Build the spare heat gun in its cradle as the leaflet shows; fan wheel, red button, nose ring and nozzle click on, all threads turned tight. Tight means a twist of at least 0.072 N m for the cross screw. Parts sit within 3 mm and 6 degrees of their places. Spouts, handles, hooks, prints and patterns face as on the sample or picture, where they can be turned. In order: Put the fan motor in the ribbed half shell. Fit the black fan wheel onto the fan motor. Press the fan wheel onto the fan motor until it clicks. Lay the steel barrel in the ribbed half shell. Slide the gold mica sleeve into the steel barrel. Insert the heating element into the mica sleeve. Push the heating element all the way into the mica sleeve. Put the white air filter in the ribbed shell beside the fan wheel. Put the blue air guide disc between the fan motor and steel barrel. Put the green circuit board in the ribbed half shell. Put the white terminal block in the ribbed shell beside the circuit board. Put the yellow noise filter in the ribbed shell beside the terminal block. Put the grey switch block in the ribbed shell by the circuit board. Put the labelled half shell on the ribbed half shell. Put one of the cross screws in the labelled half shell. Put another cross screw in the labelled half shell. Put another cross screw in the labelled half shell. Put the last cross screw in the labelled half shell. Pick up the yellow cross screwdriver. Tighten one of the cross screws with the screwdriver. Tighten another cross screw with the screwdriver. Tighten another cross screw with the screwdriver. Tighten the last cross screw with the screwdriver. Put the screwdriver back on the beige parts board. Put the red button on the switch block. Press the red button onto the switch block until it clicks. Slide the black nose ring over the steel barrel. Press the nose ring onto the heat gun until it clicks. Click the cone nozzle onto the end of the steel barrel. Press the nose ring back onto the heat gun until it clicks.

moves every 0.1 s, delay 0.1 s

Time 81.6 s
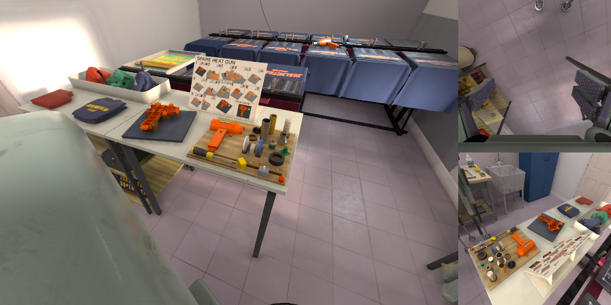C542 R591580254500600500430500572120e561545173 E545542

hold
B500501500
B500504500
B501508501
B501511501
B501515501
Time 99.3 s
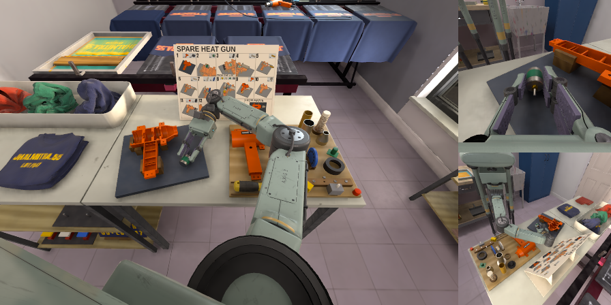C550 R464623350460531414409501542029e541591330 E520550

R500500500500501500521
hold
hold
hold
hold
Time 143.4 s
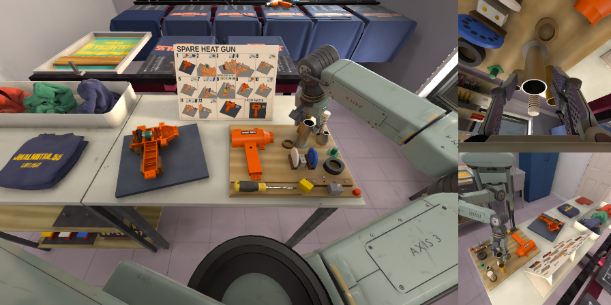C550 R571607372528594520441500581058e590557277 E520550

R500500500500500500474
hold
hold
hold
hold
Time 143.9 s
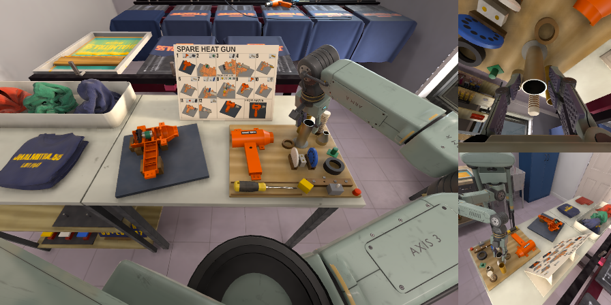C550 R571607372528594520441500581044e590557277 E520550

hold
hold
R500500500500500500494
hold
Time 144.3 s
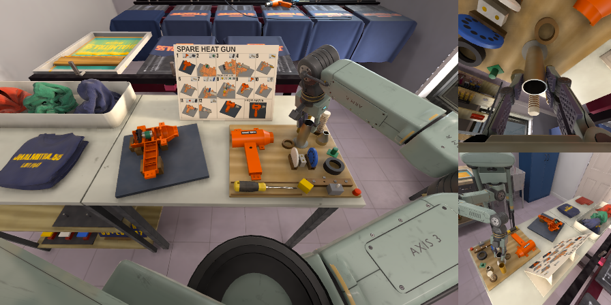C550 R571607372528594520441500581037e590557277 E520550

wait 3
R500497500
R500493500
R499486500500500501500
R497481500499500502500
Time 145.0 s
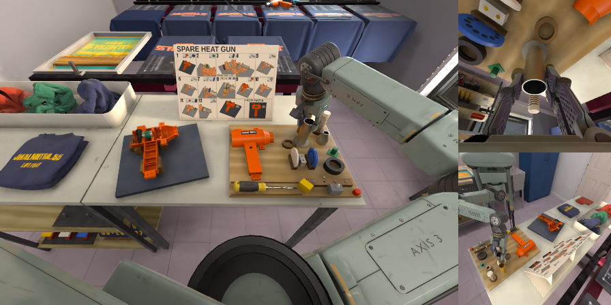C550 R571605372528594520441500581037e589557277 E520550

R487480501495498507500
R476482502492495514500
R461489502487492522500
R449494502483490528500e487510533
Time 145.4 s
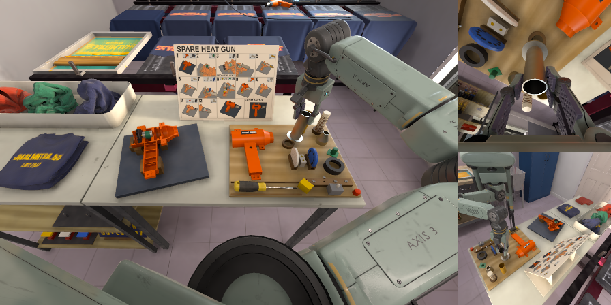C550 R564597373512598513437497578037e588554280 E520550

R438498503480490532500e481506539
R435500503479492532500e477506541
R432500504478494531500e473517545
R432502504478497528500e472528544
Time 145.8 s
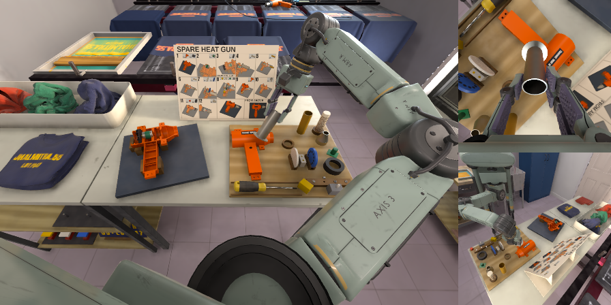C550 R537596374466592482430488571037e580558296 E520550

R433505504479500524500e473531537
R432506504480503521500
R432507504482506518500
R431509504483509516500
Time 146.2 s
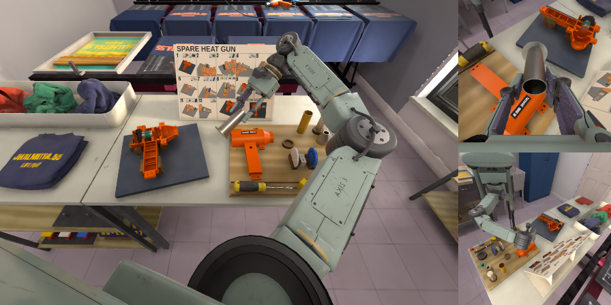C550 R507598376437565458436487576037e568570313 E520550

R433511505485513513500e489528509
R435513505487516510500e495528502
R440513505490517508500e497531500
R444513506492517507500
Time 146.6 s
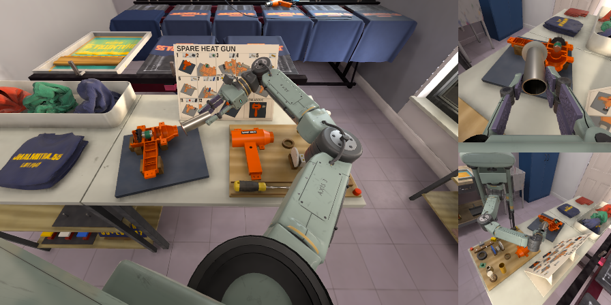C550 R478603378419543460453495588037e562583319 E520550

R456511505495515505500
R466509503497512503500
R478506503498509502500
R487503502499506501500
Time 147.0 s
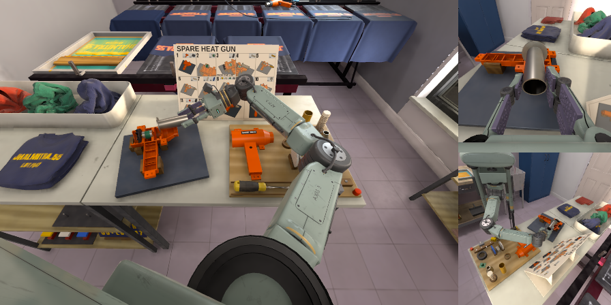C550 R461607380411535472470500595037e560593318 E520550

R495502501
hold
hold
hold
R500501499500500501500
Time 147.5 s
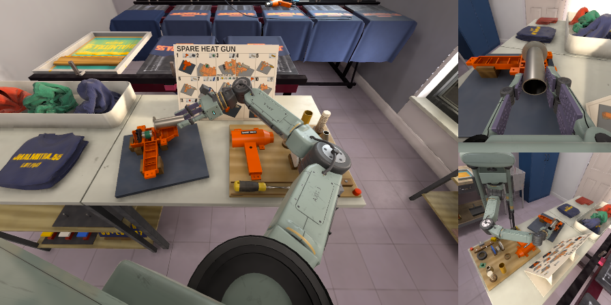C550 R457609380409534476475501597037e561594318 E520550

R499503499500500502500
R499506499500500502500
R499508499500499502500
R500509499
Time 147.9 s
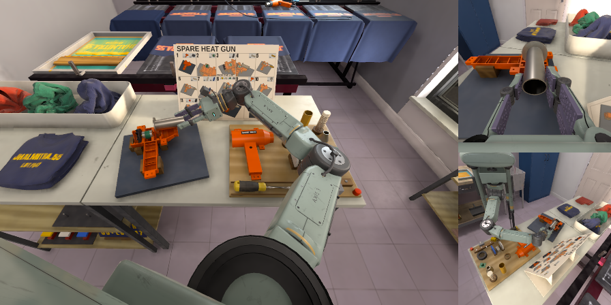C550 R457610380408532476475500597037e561596317 E520550

R501508499
R502506500
R503506501
R502507501
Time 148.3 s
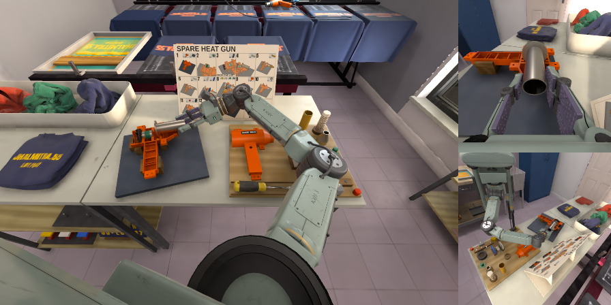C550 R458613379408531476474500597037e560598317 E520550

R501507500
R501507500
R501507500
R500506500
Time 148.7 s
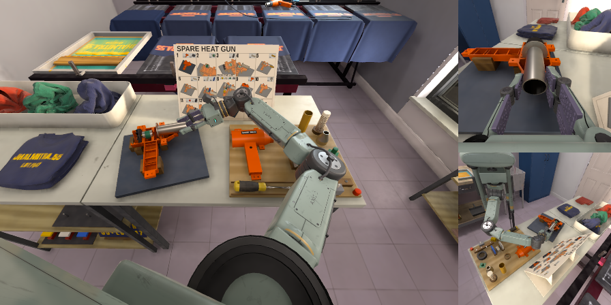C550 R458616380408531476474500597037e560600316 E520550

R500503500
R500501500
hold
hold
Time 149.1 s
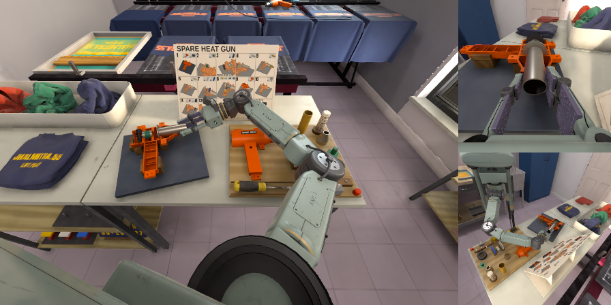C550 R458618380408531476474500597037e560601316 E520550

R500500500500500500513
hold
hold
hold
hold
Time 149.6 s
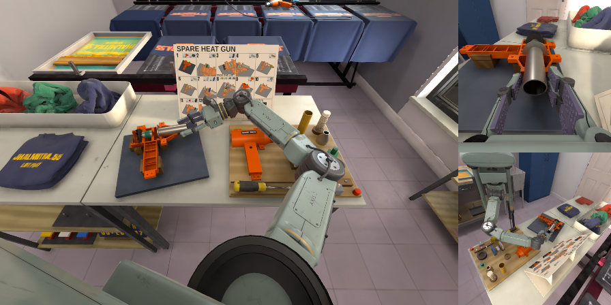C550 R458618380408531476474500597045e560601316 E520550

hold
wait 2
R503499501
R507498502
R513496504
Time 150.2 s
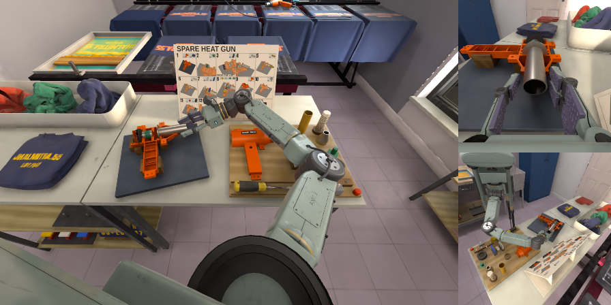C550 R459618380408531476474500597050e560601316 E520550

R518494505
R525492506501500499500
R532491506502499496500
R540491505504498491500e512474497
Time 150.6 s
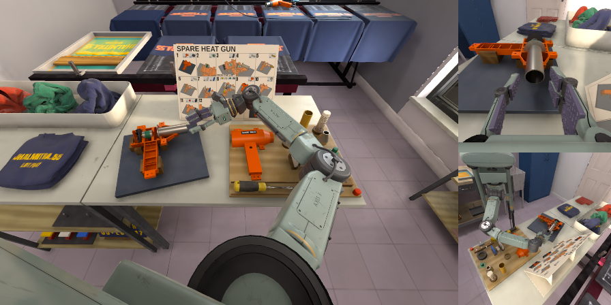C550 R468615382409533476474499597050e562599315 E520550

R548491505506497485503
R557491504509496479500
R562491503512495476500
R566491503513495474500
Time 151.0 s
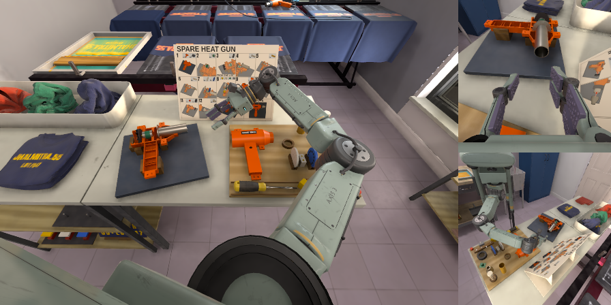C550 R490611384421557477469495595053e568586313 E520550

R566491503512494473500e509452488
R567490503513494472500
R566490503513494472500
R565490503512494473500
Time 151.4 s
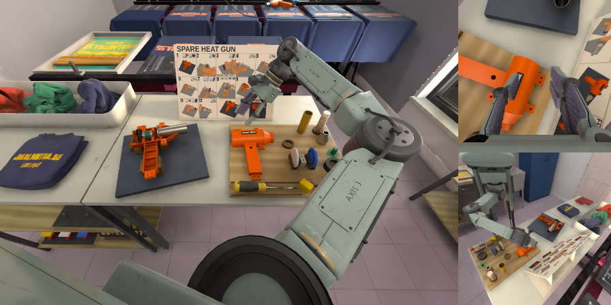C550 R519607385451586486459491591053e573566308 E520550

R567490504513495472500
R567490503513495472500
R567489503513494473500
R561490504512494475500
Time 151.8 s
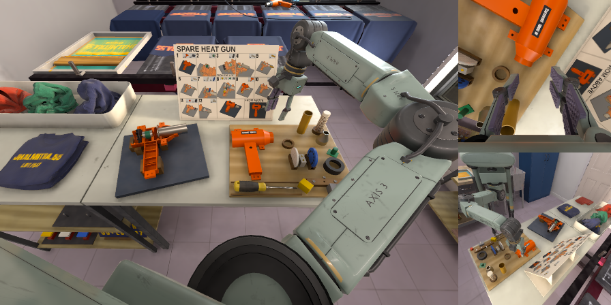C550 R548602386490600502449494586053e576552299 E520550

R554491503511495477500e509490480
R544493503509496481500e509497484
R535495503507497486500e507497487
R523496502504498490500e504498492
